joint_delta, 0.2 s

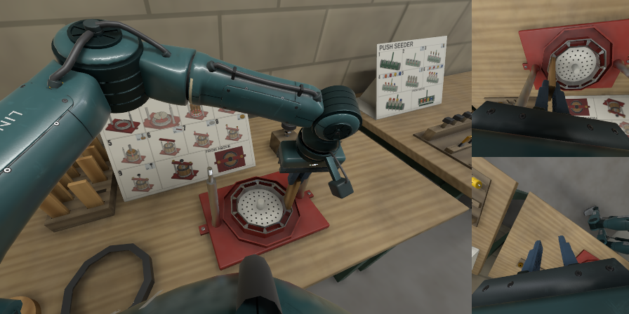R joints 125 67 -110 74 -80 106 -65, 456 -493 284, 0 0 -100, -95 31 0, 33. L joints 105 -5 -103 87 91 -79 -81, 422 -107 143, 25 3 -97, -12 99 0, 9. Torso joints 359. Base. Head 5 43. Camera 112 7 492, 73 6 -68, 8 -100 0

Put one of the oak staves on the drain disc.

L490501500487507501485491 B500500500
